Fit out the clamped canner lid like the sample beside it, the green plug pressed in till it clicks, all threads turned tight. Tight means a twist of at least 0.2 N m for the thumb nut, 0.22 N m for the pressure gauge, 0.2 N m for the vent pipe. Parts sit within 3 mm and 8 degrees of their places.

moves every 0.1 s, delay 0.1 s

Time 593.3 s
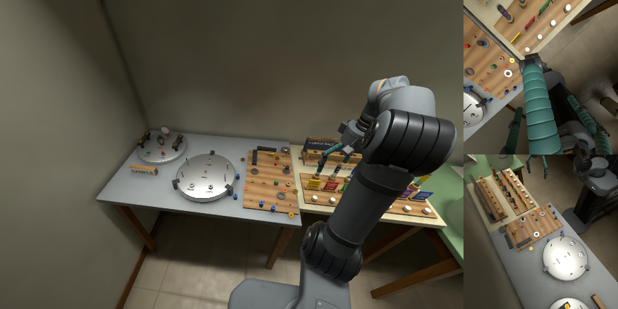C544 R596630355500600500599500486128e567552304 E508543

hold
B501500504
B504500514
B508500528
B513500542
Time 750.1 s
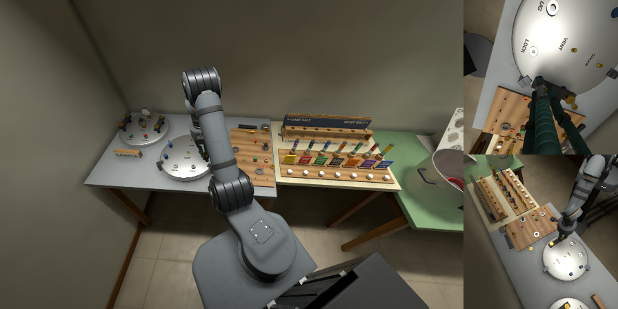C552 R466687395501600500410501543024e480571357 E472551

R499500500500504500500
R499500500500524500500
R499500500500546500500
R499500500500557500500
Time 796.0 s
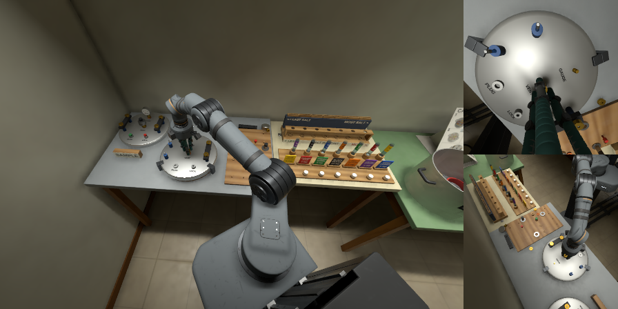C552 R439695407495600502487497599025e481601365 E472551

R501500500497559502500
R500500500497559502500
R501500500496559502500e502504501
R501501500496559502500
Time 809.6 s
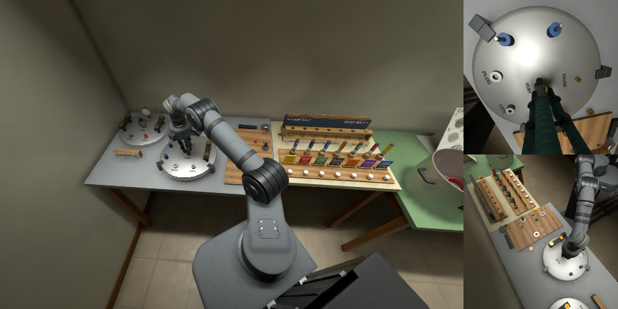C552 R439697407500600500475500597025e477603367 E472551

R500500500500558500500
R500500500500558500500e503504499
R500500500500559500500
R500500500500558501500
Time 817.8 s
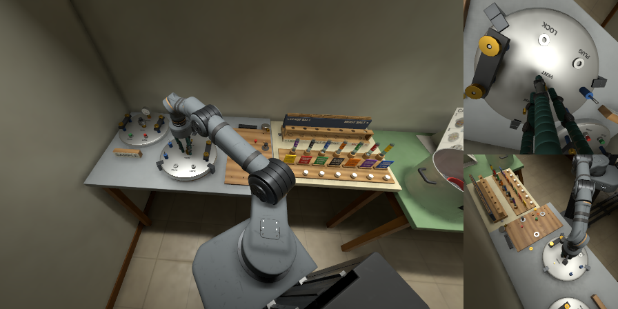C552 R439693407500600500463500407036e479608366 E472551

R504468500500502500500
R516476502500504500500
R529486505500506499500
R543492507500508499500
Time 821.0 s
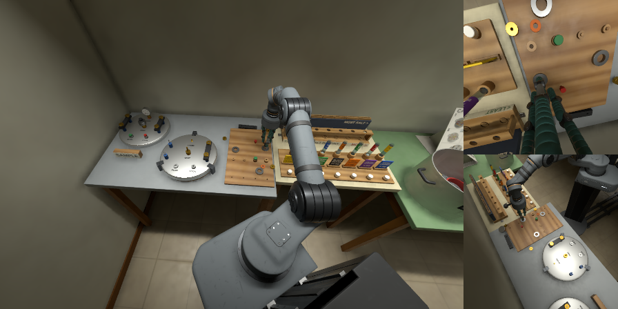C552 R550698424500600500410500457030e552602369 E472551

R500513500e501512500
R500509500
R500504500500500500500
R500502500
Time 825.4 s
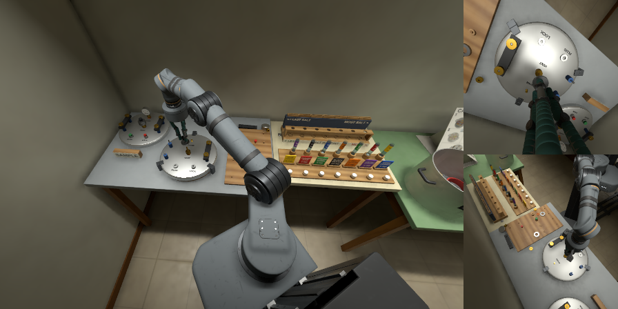C552 R439670407500600500467500406021e479594364 E472551

R500500500
hold
hold
hold
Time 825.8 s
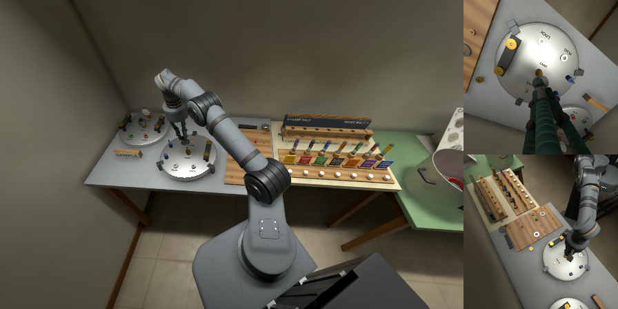C552 R439670408500600500467500406021e479595364 E472551

hold
R500508499501500500500
R500516499502500500500
R501517500502500501500
R501514500
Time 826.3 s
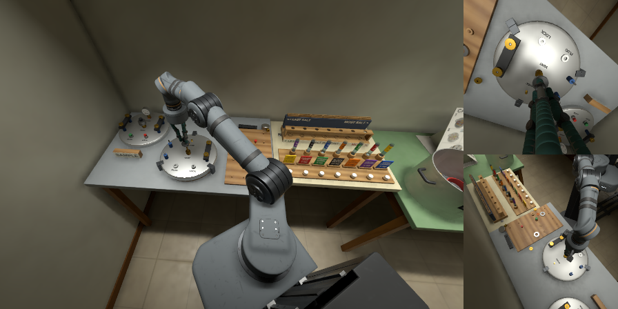C552 R439675407500600501467501406021e480597364 E472551

R501508500
hold
hold
hold
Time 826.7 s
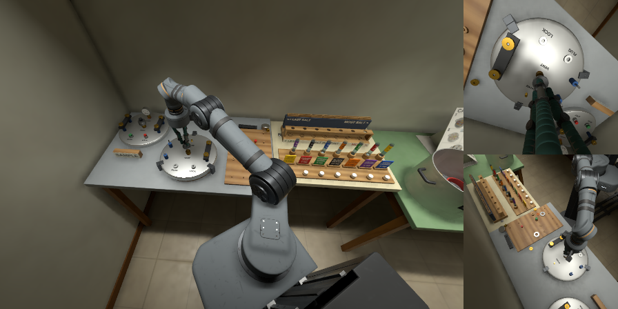C552 R439678407499600502467502406021e481598364 E472551

R500501500
R500504501
R500507501
R500507500
hold
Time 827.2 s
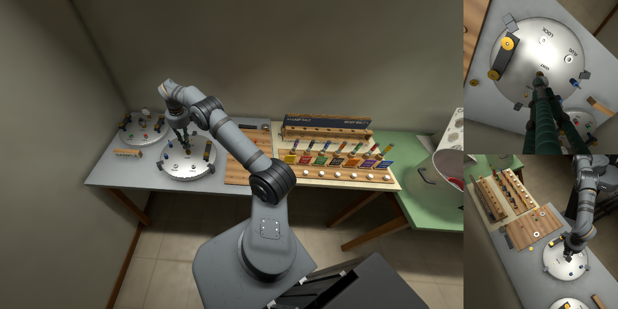C552 R439679408499600502467502406021e481599364 E472551

R499506500
R499506500500500499500
hold
hold
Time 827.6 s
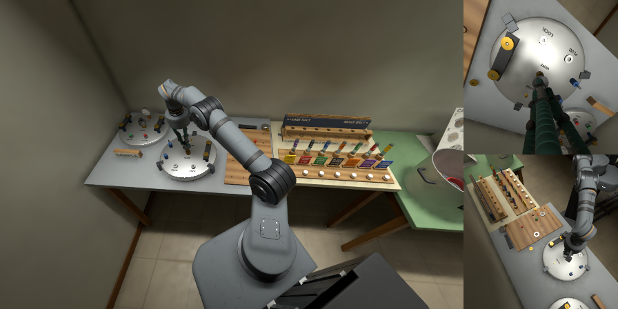C552 R439679408500600503467502406021e480599364 E472551

R500497500
R500488500
R500481500
R500481499
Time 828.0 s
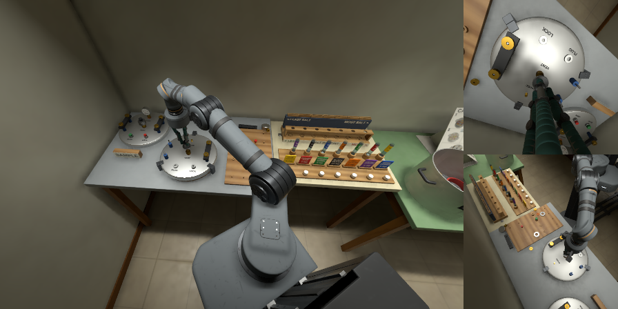C552 R439676407500600502467502406021e481596363 E472551

R500487500
R500494501
hold
hold
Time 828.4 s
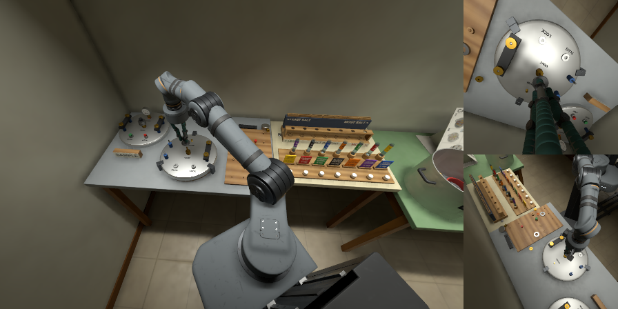C552 R439672408500600502467502406021e480594363 E472551

hold
R500507499499500500500
R500514499498500500500
R500515500
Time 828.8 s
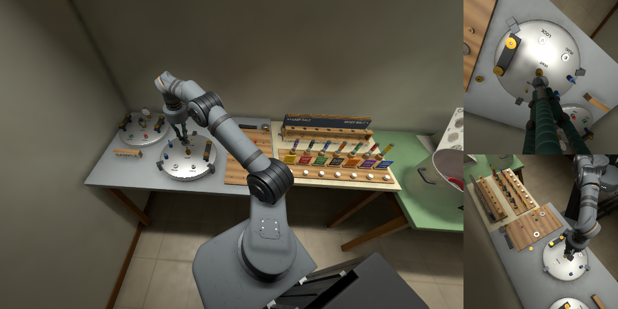C552 R439672408500600502467502406021e480595364 E472551

R500512501499500500500
R500506500
hold
hold
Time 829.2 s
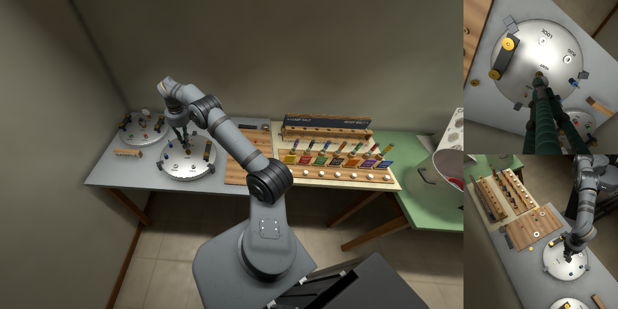C552 R439678407500600500467500406021e480598365 E472551

hold
R500502500
R500505500
R500507500
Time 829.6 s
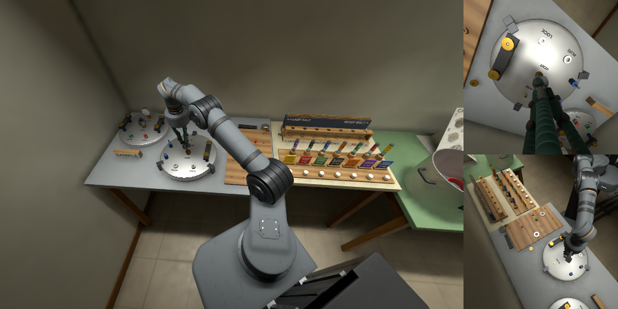C552 R439679407500600500467500406021e480598365 E472551

R500507500e501507500
R500504500e501506500
hold
R500500500
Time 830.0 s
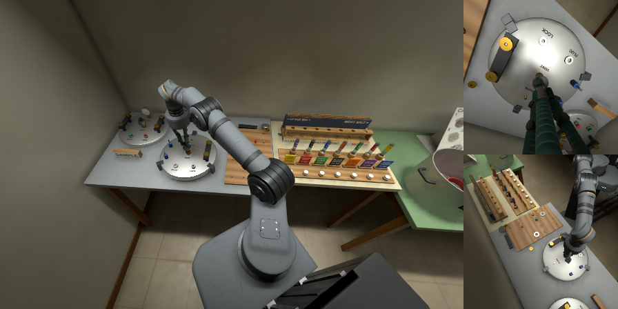C552 R439681407500600500467500406021e480600365 E472551

hold
R500501500
R500505500
R500511500
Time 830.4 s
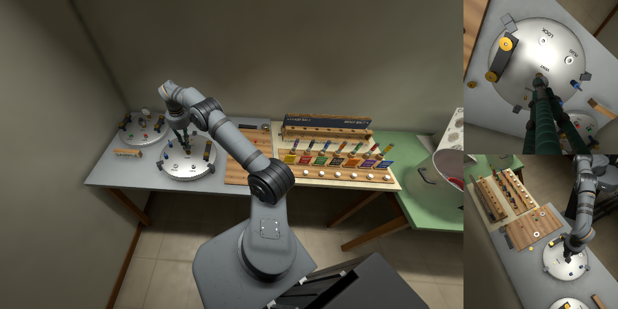C552 R439682407500600500467500406021e480601365 E472551

R500512500
R500508500
R500503500
hold
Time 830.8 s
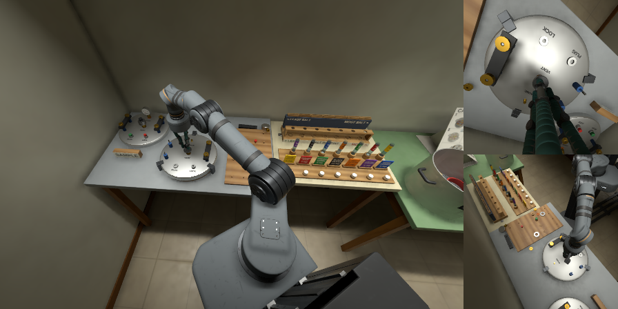C552 R439685407500600500467500406021e480603365 E472551

hold
R500501500500500500510
R500501500500500500509
hold
hold
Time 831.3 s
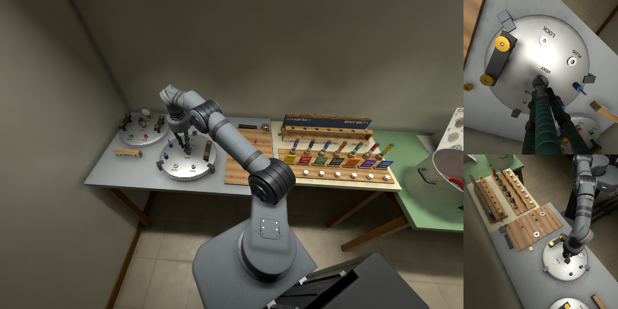C552 R439686407500600500467500406028e480603365 E472551

hold
hold
R500488500
R502477501500501500504
R512474502500502500500
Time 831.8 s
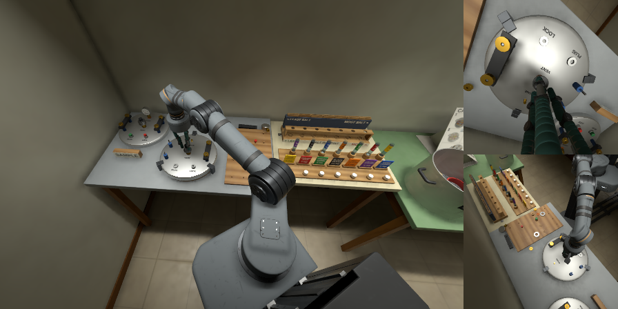C552 R439682407500600500467500406030e480600365 E472551

R524479504500503500508
R538487508500504500500
R548496510499505500505
R553504511499505500500
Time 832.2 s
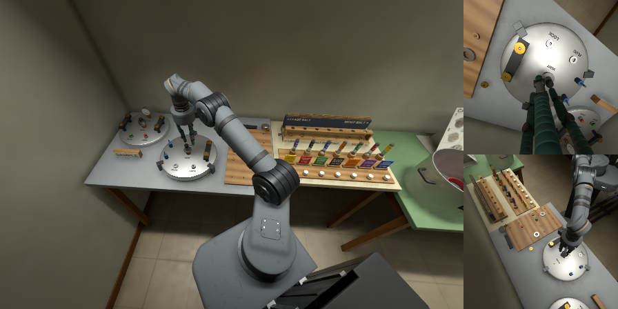C552 R451675410500600501462501407039e492594365 E472551

R552508510500505500507e538499502
R551512510500506499500e536504501
R550514510500506499506
R550517510499505500500
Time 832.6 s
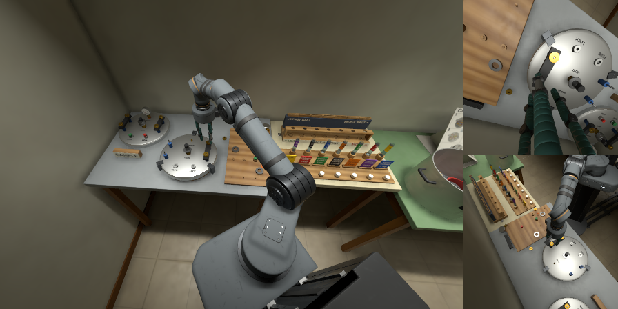C552 R470678414500600501456501410048e503594366 E472551

R549519510499505500500
R548522510500505500500
R545525509500505500500
R538527507500505500500
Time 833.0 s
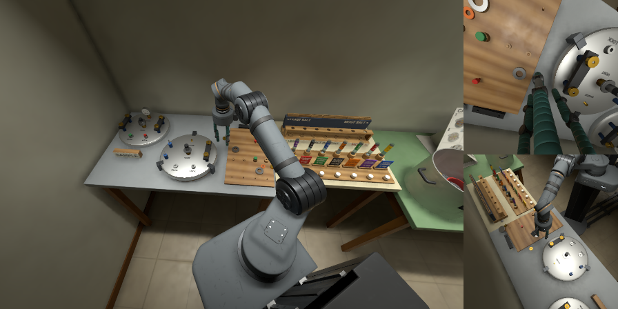C552 R494688419500600500448500415052e520597368 E472551

R529528506500504500500
R517525504
R508519502501502500500
R501512500
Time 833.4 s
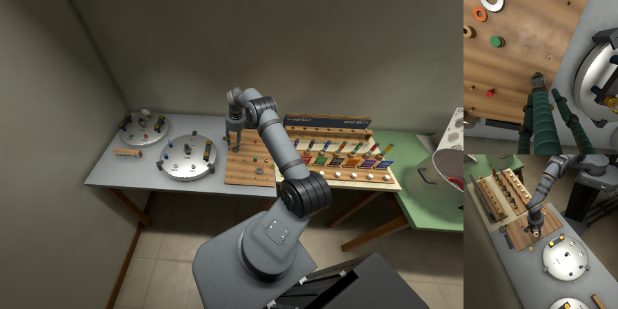C552 R505699421499600499444499417052e525603370 E472551

R500505499
R500502500
hold
hold
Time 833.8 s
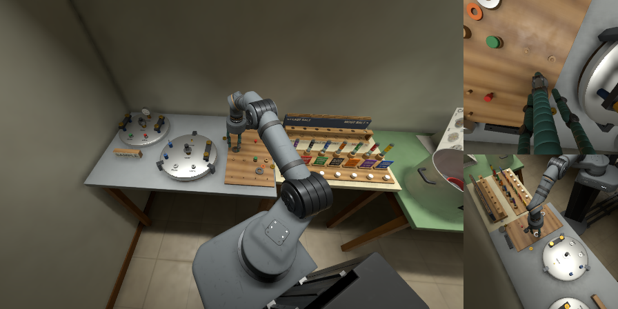C552 R505701421500600500443500418052e525604370 E472551

hold
R500508501499499499500
R501516502e498514504
R500517502e499516503
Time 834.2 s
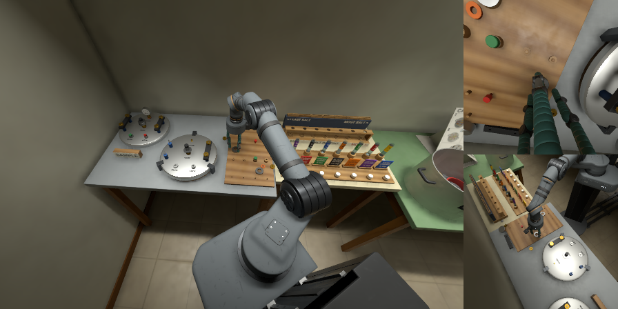C552 R505704421500600499444500417052e524607371 E472551

R500512501
R500506500
hold
hold
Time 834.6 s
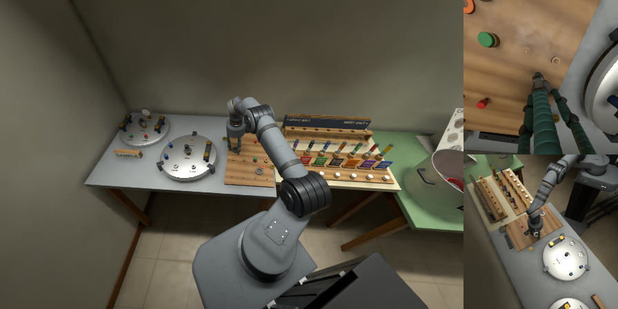C552 R505709421501600499444500417052e524611371 E472551

R500500500500500500491
hold
hold
hold
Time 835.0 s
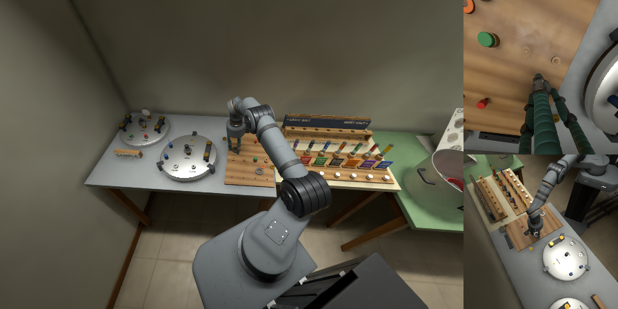C552 R505709421501600499444500417043e524611371 E472551

R500500500500500500490
hold
hold
hold
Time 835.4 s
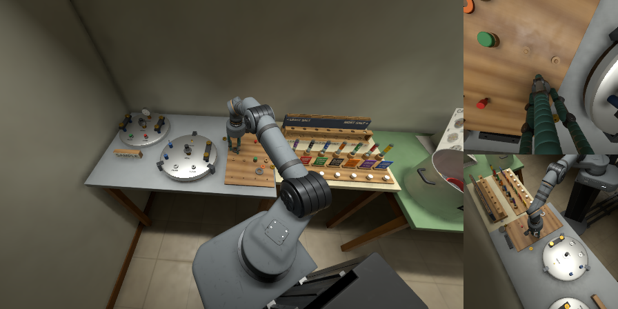C552 R505709421501600499444500417041e524611371 E472551

hold
hold
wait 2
R499488500
R496476499500498500500
